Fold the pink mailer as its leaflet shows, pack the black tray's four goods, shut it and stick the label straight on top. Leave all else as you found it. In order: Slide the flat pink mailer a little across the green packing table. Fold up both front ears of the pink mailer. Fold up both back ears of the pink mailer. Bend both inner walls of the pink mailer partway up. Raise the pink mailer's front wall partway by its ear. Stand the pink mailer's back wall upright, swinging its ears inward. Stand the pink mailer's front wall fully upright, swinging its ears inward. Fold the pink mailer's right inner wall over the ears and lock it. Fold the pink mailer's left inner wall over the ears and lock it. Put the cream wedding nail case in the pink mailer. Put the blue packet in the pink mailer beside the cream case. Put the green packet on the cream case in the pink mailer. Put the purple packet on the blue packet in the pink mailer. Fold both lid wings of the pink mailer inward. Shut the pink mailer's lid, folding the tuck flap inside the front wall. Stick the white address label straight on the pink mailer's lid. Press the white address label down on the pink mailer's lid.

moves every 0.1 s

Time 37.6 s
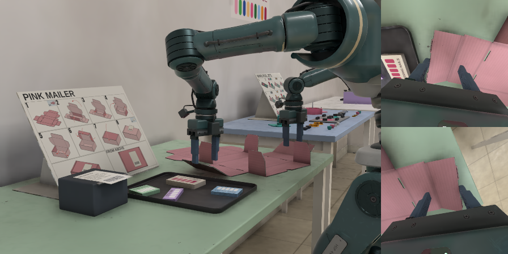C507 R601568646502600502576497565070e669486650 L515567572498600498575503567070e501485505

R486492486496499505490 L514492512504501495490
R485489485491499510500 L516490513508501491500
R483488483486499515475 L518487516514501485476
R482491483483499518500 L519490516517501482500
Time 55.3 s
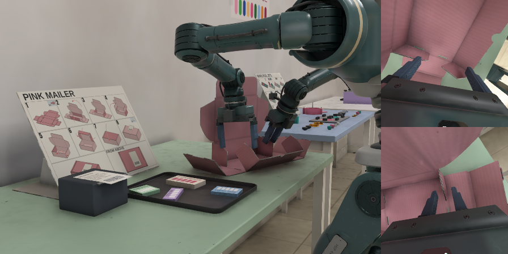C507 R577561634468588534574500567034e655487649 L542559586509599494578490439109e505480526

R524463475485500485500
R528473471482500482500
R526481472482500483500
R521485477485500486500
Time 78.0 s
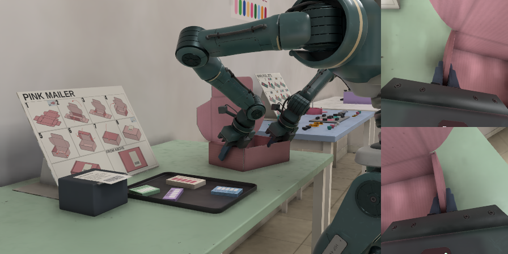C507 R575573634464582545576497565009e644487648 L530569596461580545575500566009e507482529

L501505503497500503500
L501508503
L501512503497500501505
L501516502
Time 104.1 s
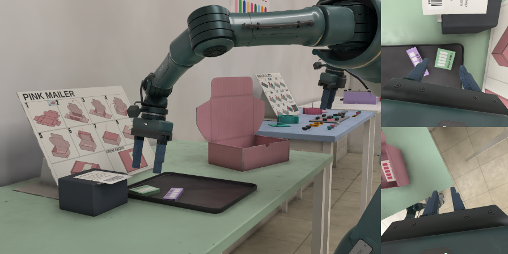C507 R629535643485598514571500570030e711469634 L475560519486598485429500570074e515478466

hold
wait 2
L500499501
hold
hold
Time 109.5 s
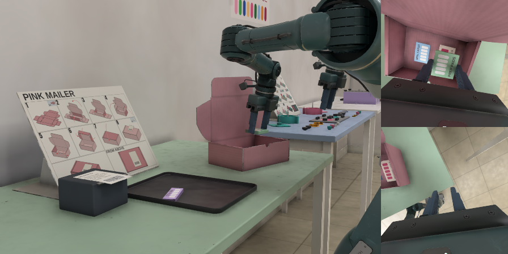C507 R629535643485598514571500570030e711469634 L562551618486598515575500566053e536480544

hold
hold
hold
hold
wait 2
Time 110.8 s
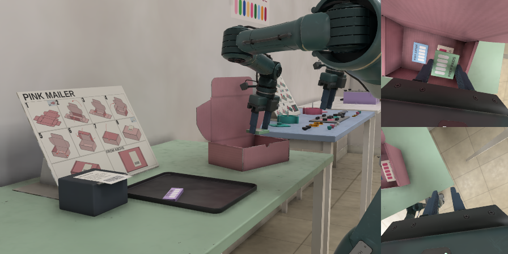C507 R629535643485598514571500570030e711469634 L562553619486598516575500566053e537481545

L500542500
L500541501500501500511
L501534500
L500523500e506510503
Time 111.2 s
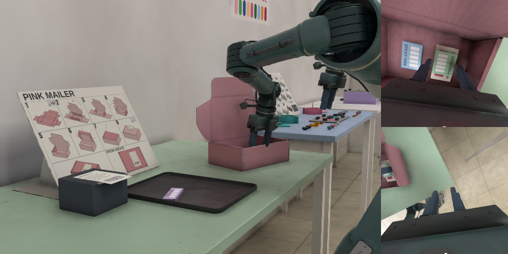C507 R629535643485598514571500570030e711469634 L562569619486598515576500565064e540491546

L500512500
hold
hold
hold
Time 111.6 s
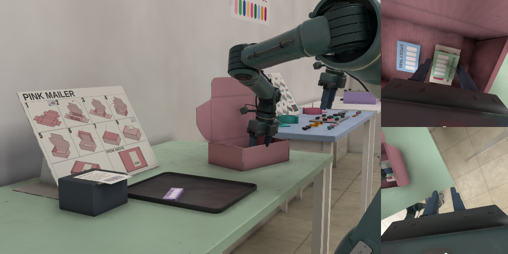C507 R629535643485598514571500570030e711469634 L562572619486598516576500565064e541492547

L500486500
L499471499500500500495
L495455496
L489449490500500500495
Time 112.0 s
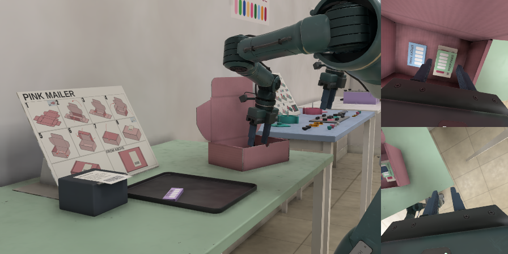C507 R629535643485598514571500570030e711469634 L561559618486598516576500565056e538486545

L476459477500501500495e471472474
L463475464499502500497e466480463
L455488456e464487453
L453494455500502499500e467491448
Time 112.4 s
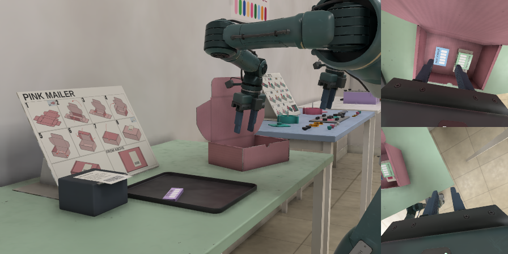C507 R629534643485598514571501571030e711469634 L548549606486598516577500564053e525477531

L453499454e472493448
L453498455500502500500
L454499455499503500500
L453498455499503500500
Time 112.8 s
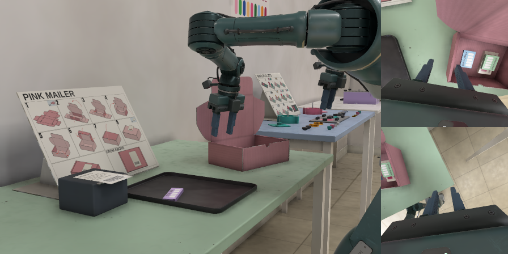C507 R629535643485598514571501570030e711470634 L526548584488598517580500561053e514475508

L453498454499503500500
L456498452500504500500e494497446
L462498449500508500500e498496444
L468498445500513500500e503498442
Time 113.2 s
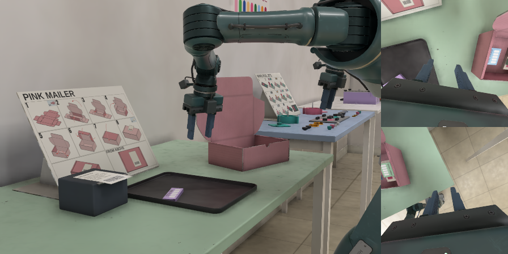C507 R629534643485598514571501571030e711469634 L510547567489598518583500555053e511474485

L475499441499518500500e509499438
L481500439499521501500
L484501440500525501500
L486504442500527500500
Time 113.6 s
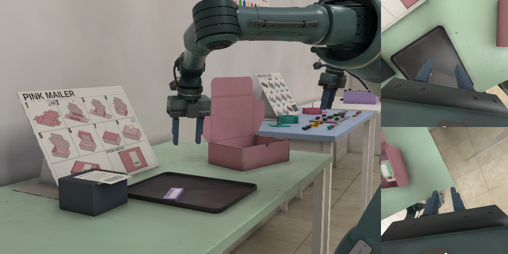C507 R629535643485598514571500571030e711469634 L500547539495598521597500524053e517474459

L486508447499527500500
L487513450499526500500
L489520455500522500500
L490524460500516500500
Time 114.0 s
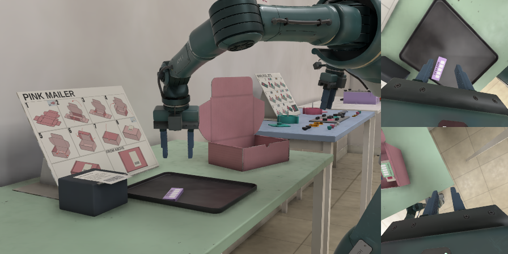C507 R629535643485598514571500570030e711469634 L495553519502598521600500491053e525476444

L492525468499511500500
L494521476499507500500
L496512488
L498504495500501501500
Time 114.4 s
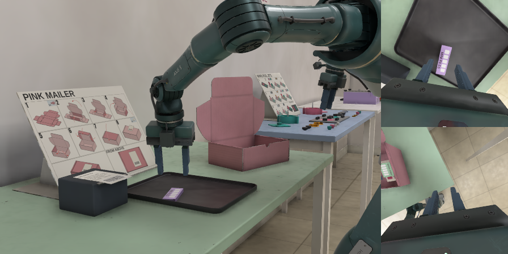C507 R629535643485598514571500570030e711469634 L493560511504598520598500482053e527476441

hold
hold
hold
L500507500500500500495
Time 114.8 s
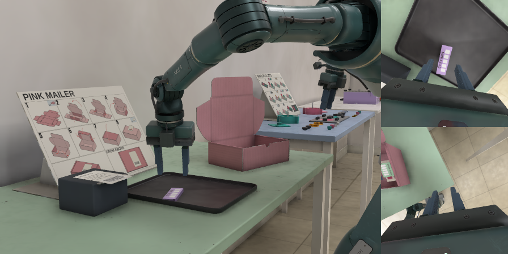C507 R629535643485598514571500570030e711469634 L493560510503598520598501482052e527476441

L500514500
L500518499500501500500
L500518499500501500495
L500519499
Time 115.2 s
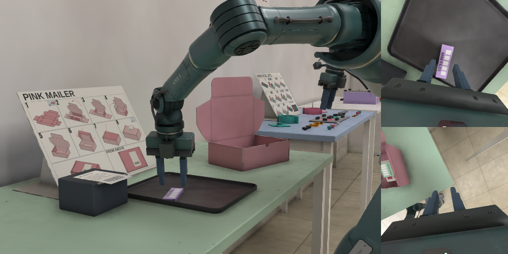C507 R629535643485598514571500570030e711469634 L493567510504598520598500481043e526478443

L500520500500500500495
L500518500
L500514500500500500495
L500508500
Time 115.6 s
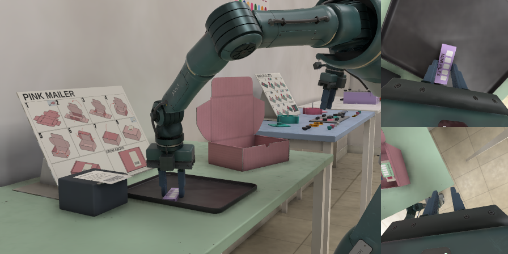C507 R629535643485598514571500570030e711469634 L493575510504598520598500481033e524479446

L500502500500500500495
hold
hold
L500501500500500500495
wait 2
L499486500500500500505
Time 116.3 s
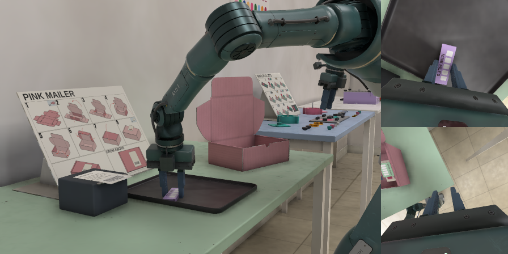C507 R629535643485598514571500570030e711469634 L493575510504598520598500481031e524479446

L500471502
L502455511500498500500
L505449521500495500500
L509454536500488500500
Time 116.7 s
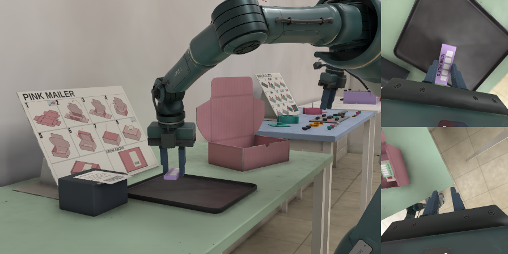C507 R629535643485598514571500570030e711469634 L494559514503598520599500484031e526477442

L512464547500482500500
Re500500499 L513477551500477500500e481495529
L513486551500474500500e479494535
L513493554500473500500e479494543
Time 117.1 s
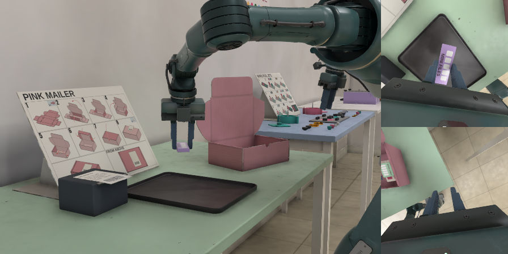C507 R629535643485598514571500570030e711469634 L499547534496598520599501515031e520475453

L516497558501473499500e479496552
L517500561501475499500
L520501561501477500500
L526503560500481500500
